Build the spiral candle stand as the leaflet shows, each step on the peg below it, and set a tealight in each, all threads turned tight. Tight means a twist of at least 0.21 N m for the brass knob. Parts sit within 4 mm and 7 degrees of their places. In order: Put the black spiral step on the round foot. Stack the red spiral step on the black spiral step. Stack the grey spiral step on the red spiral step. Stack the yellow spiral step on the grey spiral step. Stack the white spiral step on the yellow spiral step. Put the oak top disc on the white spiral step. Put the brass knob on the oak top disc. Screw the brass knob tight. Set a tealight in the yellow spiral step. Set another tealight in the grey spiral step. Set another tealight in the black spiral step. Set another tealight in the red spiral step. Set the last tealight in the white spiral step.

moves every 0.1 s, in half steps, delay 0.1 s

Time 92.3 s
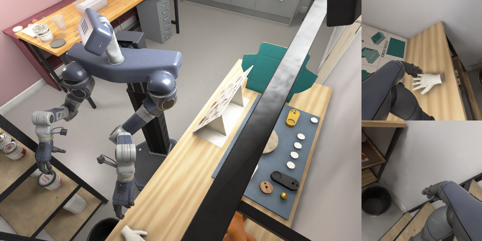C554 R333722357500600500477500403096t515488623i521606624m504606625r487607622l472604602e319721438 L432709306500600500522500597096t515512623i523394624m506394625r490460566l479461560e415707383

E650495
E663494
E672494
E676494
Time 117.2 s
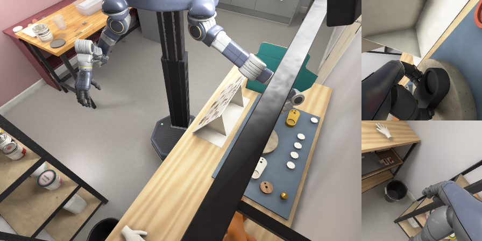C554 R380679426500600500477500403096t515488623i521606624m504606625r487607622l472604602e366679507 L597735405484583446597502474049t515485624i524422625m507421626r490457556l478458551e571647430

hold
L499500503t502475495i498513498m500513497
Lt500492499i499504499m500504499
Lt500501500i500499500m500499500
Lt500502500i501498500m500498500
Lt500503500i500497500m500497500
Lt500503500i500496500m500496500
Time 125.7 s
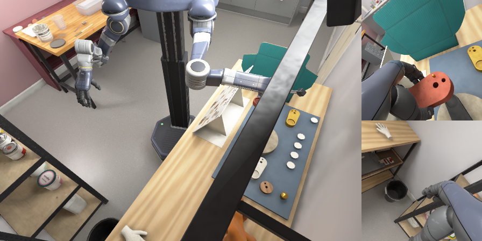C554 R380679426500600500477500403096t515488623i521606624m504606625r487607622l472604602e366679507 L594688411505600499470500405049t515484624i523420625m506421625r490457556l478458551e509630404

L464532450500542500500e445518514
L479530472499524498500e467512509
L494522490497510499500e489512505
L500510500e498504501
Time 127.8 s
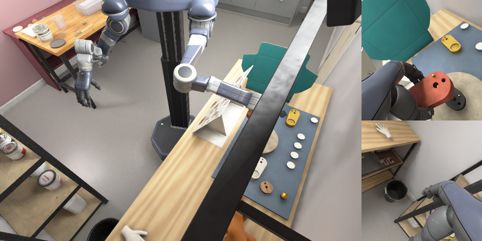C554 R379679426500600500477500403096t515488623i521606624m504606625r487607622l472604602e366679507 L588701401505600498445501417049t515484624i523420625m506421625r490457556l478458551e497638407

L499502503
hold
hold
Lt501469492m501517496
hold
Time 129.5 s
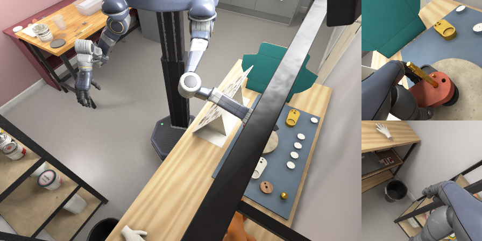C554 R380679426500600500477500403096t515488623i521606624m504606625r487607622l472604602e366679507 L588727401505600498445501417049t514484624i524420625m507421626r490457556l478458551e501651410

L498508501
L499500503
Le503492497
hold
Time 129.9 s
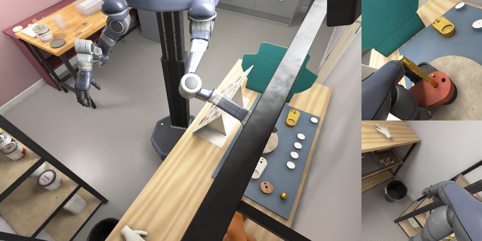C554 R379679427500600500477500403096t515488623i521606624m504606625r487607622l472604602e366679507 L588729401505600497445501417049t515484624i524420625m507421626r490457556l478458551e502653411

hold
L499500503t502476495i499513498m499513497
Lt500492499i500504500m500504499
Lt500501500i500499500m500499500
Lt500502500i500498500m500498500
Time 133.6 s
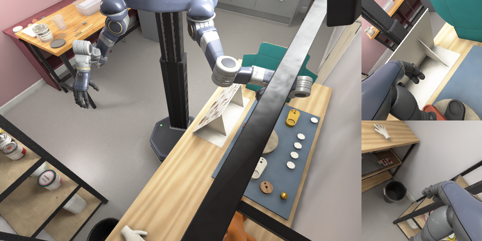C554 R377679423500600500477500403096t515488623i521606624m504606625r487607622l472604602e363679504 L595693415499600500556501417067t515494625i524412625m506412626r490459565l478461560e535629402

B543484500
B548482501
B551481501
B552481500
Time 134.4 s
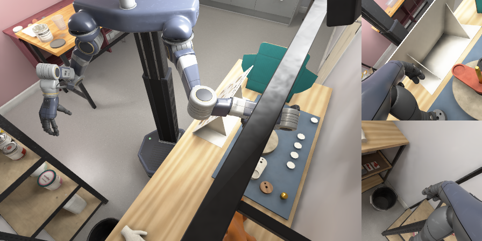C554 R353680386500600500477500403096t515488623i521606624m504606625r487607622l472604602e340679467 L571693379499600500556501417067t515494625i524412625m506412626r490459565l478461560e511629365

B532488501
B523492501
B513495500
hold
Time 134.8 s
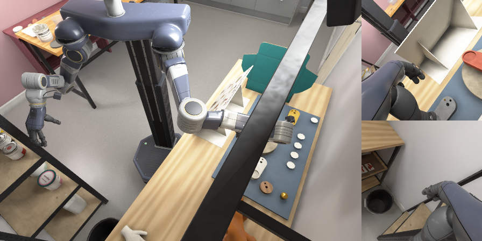C554 R344680373500600500478501403096t515488623i521606624m504606625r487607622l472604602e331679454 L562693366499600501556501417067t515494625i524412625m506412626r490459565l478461560e503629353

hold
hold
hold
hold
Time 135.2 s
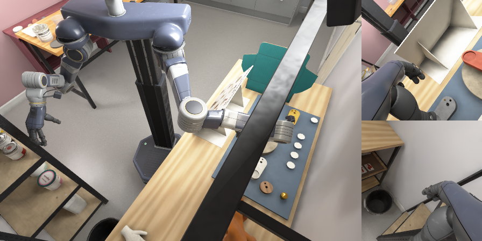C554 R345679373500600500478500403096t515488623i521606624m504606625r487607622l472604602e330679453 L563693366499600500556501417067t515494625i524412625m506412626r490459565l478461560e502629352

hold
hold
hold
hold
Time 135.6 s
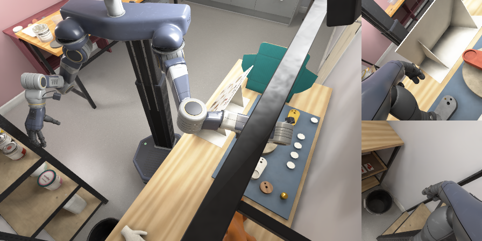C554 R344680372500600500478500403096t515488623i521606624m504606625r487607622l472604602e330679453 L562693365499600500556501417067t515494625i524412625m506412626r490459565l478461560e502629352

hold
R499502503 L499500503
R498512501e499510498 L498510501e500512500
R498526501e497526497 L498526501e500528500
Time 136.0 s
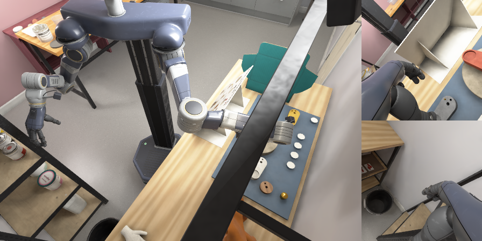C554 R344680372500600500478500403096t515488623i521606624m504606625r487607622l472604602e331680453 L562693366499600500556501417067t515494625i524412625m506412626r490459565l478461560e502629352

R499540503e499540498 L499540503e500542500
R499550503e506548504 L499550503e500548500
R501552502e509548505 L501550502e501548502
R499542503e502542499 L501542502e500542500
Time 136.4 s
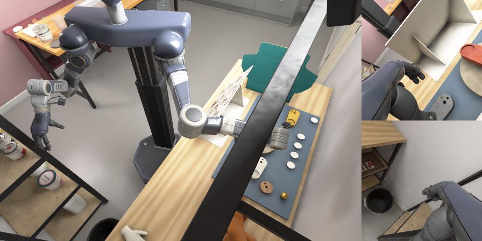C554 R344690372500600500478500403096t515488623i521606624m504606625r487607622l472604602e331688454 L562703365499600500556501417067t515494625i524412625m506412626r490459565l478461560e502637352

R500538504e499540498 L499538503e500540500
R499538503e497540497 L499538503e500540500
R499536503e496538495 L499536503e500540500
R499528503e488532492 L499526503e499534498
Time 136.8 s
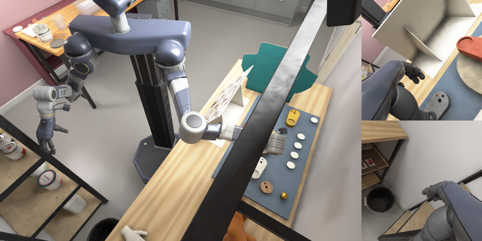C554 R344699372500600500478500403096t515488623i521606624m504606625r487607622l472604602e332697454 L562713365499600500556501417067t515494625i524412625m506412626r490459565l478461560e502646352

L499512503
R501502502
hold
hold
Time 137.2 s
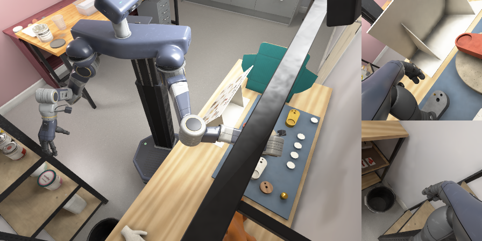C554 R344701372500600500478500403096t515488623i521606624m504606625r487607622l472604602e330701453 L562715365499600500556501417067t515494625i524412625m506412626r490459565l478461560e502651352

R499500503
L498502501
L491514495500490500500t500494500i499503500m500503499l501500499
L483530490498478501500t500490500i499505500m500505499r500500499
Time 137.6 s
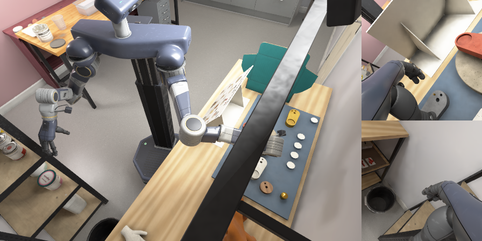C554 R344701372500600500478500403096t515488623i521606624m504606625r487607622l472604602e330701453 L562715365499600500556501417067t515494625i524412625m506412626r490459565l478461560e502651352

L471552482496464502500t500493500i499503500m500503500
L461570475496454502500t500502500i500499500m500499500r500501500e513518505
L465564478496458502500t500508500i500496500m500496500r500500501l500500501e509514505
L474544485496470502500r500500501e506510504
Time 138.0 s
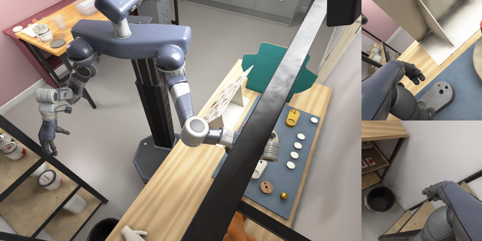C554 R344701372500600500477500403096t515488623i521606624m504606625r487607622l472604602e330701453 L555728360498600498578500437059t515489625i523414625m506415625r490460565l479461559e504654353

L484522494498484501500
hold
hold
L501498502498500501500
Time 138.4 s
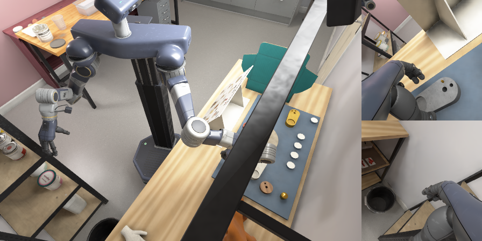C554 R344701372500600500478500403096t515488623i521606624m504606625r487607622l472604602e330701453 L552733359498600498584500446067t515494625i523412625m506413625r490460566l479461560e505656353

hold
hold
L499506503
L499516503
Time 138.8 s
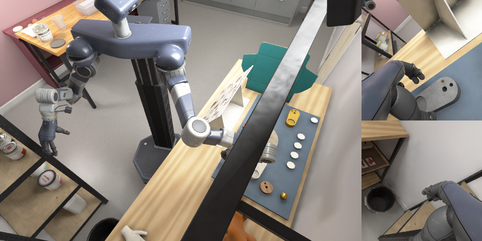C554 R344701372500600500478500403096t515488623i521606624m504606625r487607622l472604602e330701453 L552733359498600497584500446067t515494625i523412625m506413625r490460566l479461560e505656353

L501526502
L501532502
L500534504
L502530504
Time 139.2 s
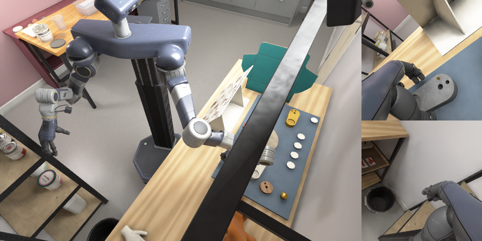C554 R344701372500600500478500403096t515488623i521606624m504606625r487607622l472604602e330701453 L553739359498600497584500446067t515494625i523412625m506413625r490460566l479461560e506659354

L501522502
L498512501
hold
L499500503
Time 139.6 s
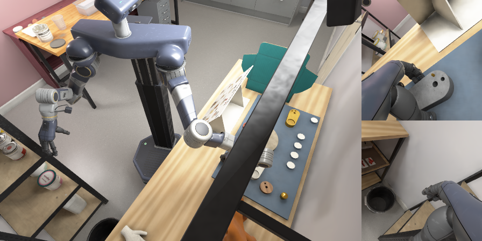C554 R344701372500600500478500403096t515488623i521606624m504606625r487607622l472604602e330701453 L553744359498600497584500446067t515494625i523412625m506413625r490460566l479461560e507662355

Lt500497500i500503500m500503501
Lt500495500i500505500m500505501
L499500503
Lt500496500i500505500m500505500
Lt500496500i500505500m500505500
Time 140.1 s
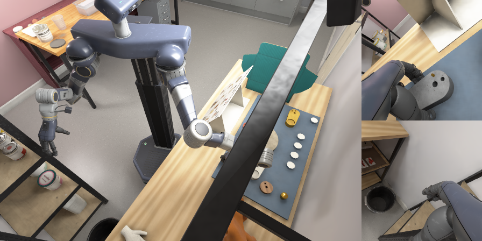C554 R344701372500600500478500403096t515488623i521606624m504606625r487607622l472604602e330701453 L553744359498600497584500446059t515490625i523416625m506417626r490460566l479461560e507662355

Lt500496500i500505500m500506500
Lt500496500i500499500m500500499
Li500502500m500503499
Lt501484498i500508499m500508498r500500498l500500498
Lt502473494i499515498m500515496r500500497
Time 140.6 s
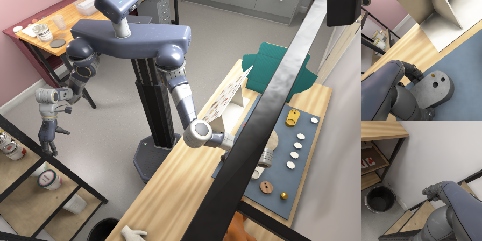C554 R344701372500600500478500403096t515488623i521606624m504606625r487607622l472604602e330701453 L552744359498600497584500446053t515487625i523419626m506420625r490460566l479461560e507663355

Lt502469493i499516498m500517496l501500497
Lt502469492i499518497m500518495r500500497
Lt502469492r500500497l501499498
Lr500500497l500500498
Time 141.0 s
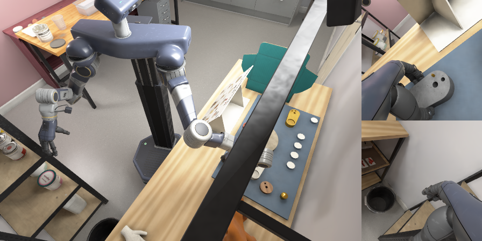C554 R344701372500600500478500403096t515488623i521606624m504606625r487607622l472604602e330701453 L552744359498600497584500446049t515485624i524421625m506421625r490460563l479461557e507663355

Lr500500497l500500498
L501496502
L501484502r500499497l500499498
L500466504e497476493
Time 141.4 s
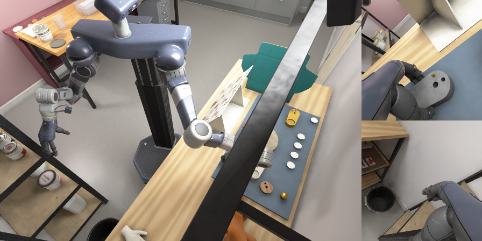C554 R344701372500600500478500403096t515488623i521606624m504606625r487607622l472604602e330701453 L553744359498600497584500446049t516485624i524421625m507421625r491460559l479460554e507663355

L500436511e493464488
L502408521500502500500t502468492r499499499l500499498e488454486
L505392533500506500500e484448487
Re501498497 L506386541500508500500e490430491
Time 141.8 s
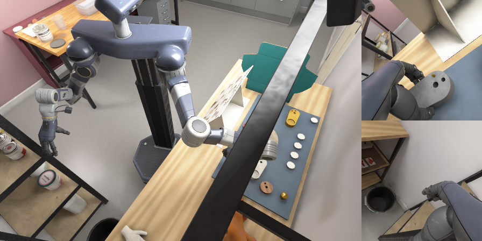C554 R344701372500600500477500403096t515488623i521606624m504606625r487607622l472604602e330701453 L553731361498600497584500445049t516485624i524421625m507422625r490459557l479459552e505655353

L511384547500508500500r500499499e499410498
L513384551501508502500e505404507
L516386554503508501500e511406515
L524392557502510499500e512424519
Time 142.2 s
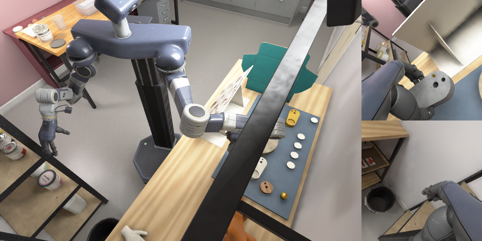C554 R344701372500600500478500403096t515488623i521606624m504606625r487607622l472604602e331701453 L556706370497600496580500440049t515485625i524421625m507422625r490458556l478458551e504637353

L541412563502514499500e526456520
L561438568502516499500e544494518
L586476560500518500500e568524524
L602510548500520500500e586536534
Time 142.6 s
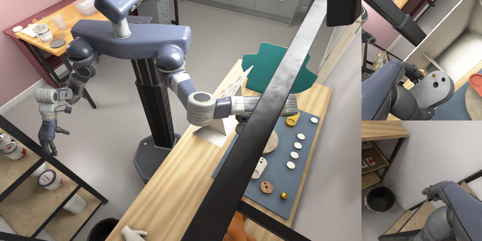C554 R344701372500600500478500403096t515488623i521606624m504606625r487607622l472604602e330701453 L565687384497600497574500433049t515485625i524421625m507422625r490457556l478458551e510626357

L601530534502518499500e582538540
L586538520500516500500e570534542
L551536509499510498500e546526528
L519528503
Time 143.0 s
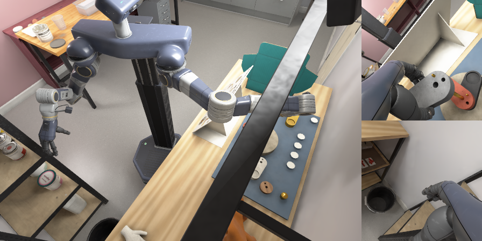C554 R345701372500600500478500403096t515488623i521606624m504606625r487607622l472604602e330701453 L586692391496600498564501423049t515485625i524421625m507422625r490457556l478458551e528634365

L502514499
L498502501t503468492i498517497m499517496r500499500
hold
hold
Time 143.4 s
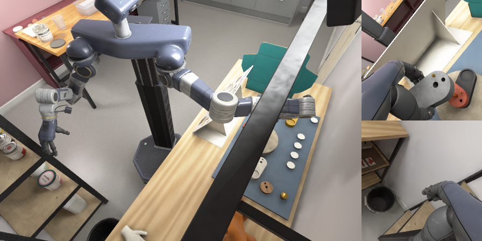C554 R344702372500600500478500403096t515488623i521606624m504606625r487607622l472604602e330701453 L589697391497600498563500422049t515485625i524421625m507422625r490457556l478458551e530637367

L499498503
L497500503
hold
L494502502
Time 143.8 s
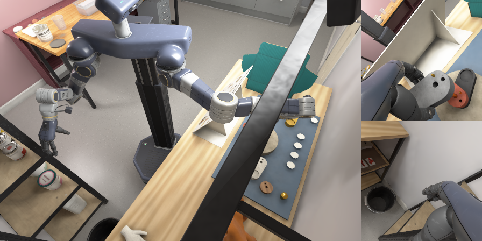C554 R344701372500600500478500403096t515488623i521606624m504606625r487607622l472604602e330701453 L589697391497600498563500422049t516485625i524421625m506422626r490457556l478458551e530637367

L494504502
L497506503
L499506503
L499506503
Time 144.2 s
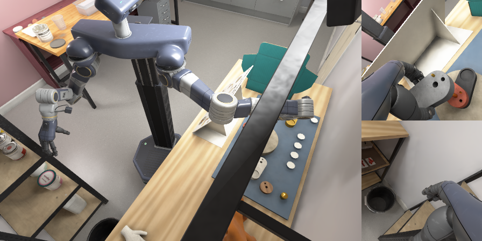C554 R344701372500600500478500403096t515488623i521606624m504606625r487607622l472604602e330701453 L588699391497600498563500422049t516485625i524421625m506422626r490457556l478458551e530638366

L497506503
L497506503
L497506503
L499506503
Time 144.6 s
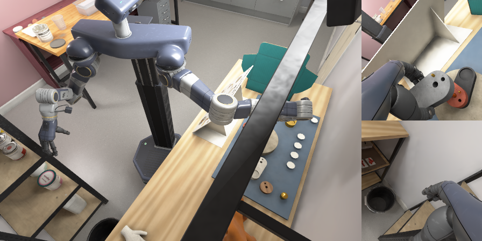C554 R344701372500600500478500403096t515488623i521606624m504606625r487607622l472604602e330701453 L588701391497600498563500422049t516485625i524421625m506422626r490457556l478458551e530639366

L499506503
L499504503
L499504503
hold
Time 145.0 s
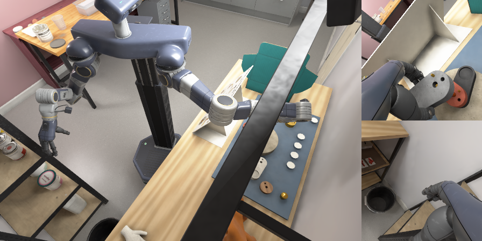C554 R344701372500600500478500403096t515488623i521606624m504606625r487607622l472604602e330701453 L588703391497600498563500422049t516485625i524421625m506422626r490457556l478458551e530640366

hold
hold
L497508503
L497522503
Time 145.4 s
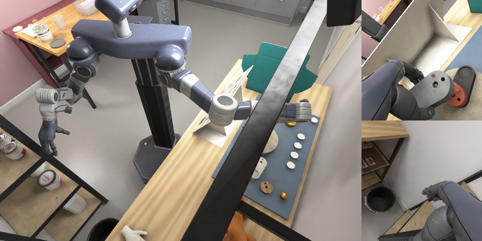C554 R344701372500600500478500403096t515488623i521606624m504606625r487607622l472604602e330701453 L588704391497600498563500422049t516485625i524421625m506422626r490457556l478458551e530641366

L499538503e508518503
L499550503e509520505
L500556504e507526506
L497554503e509530505
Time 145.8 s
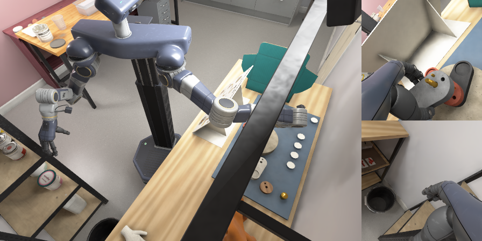C554 R344701372500600500478500403096t515488623i521606624m504606625r487607622l472604602e330701453 L588712391497600498563500422049t516485625i524421625m506422626r490457556l478458551e531644367

L497542503500500500500
L499530503
L499518503
L497506503
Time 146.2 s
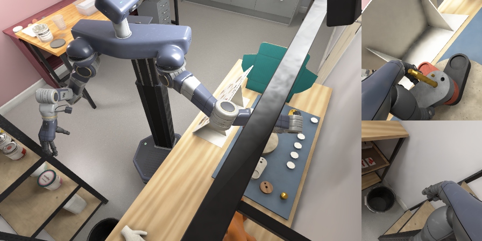C554 R344701372500600500478500403096t515488623i521606624m504606625r487607622l472604602e330701453 L588723391497600498563501422049t516485625i524421625m506422626r490457556l478458551e532650368

L499500503
hold
hold
L499502503t501475495i499513498m500513497
Lt500492499i500504500m500504499
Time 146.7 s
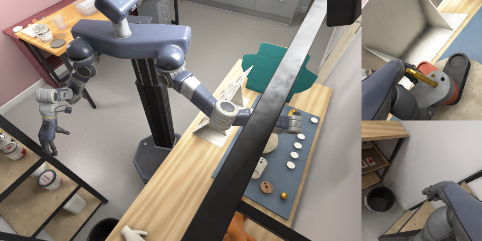C554 R344701372500600500478500403096t515488623i521606624m504606625r487607622l472604602e330701453 L588723391497600498563500422049t516485625i524421625m506422626r490457556l478458551e532651368

Lt500501500i500499500m500499500
L499500503t500502500i500498500m500498500
L499500503t500502500i500497500m500497500
Lt500503500i500496500m500496500
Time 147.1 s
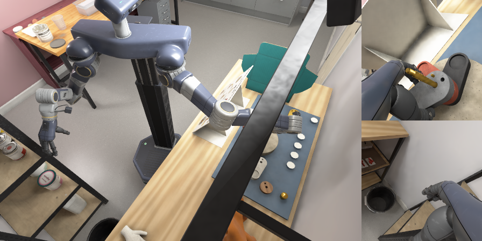C554 R344701372500600500478500403096t515488623i521606624m504606625r487607622l472604602e330701453 L588723391497600498563500422053t515488625i524419625m506420626r490457556l478458551e532651368

Lt500506500i500495500m500495500r500502503l500501504
Lt500503500i500498500m500497500r500501503l500501503
L499496503t500503500i500498500m500497500r500502506l501502506
L499484503500502500500t500501500r500501504l500501503
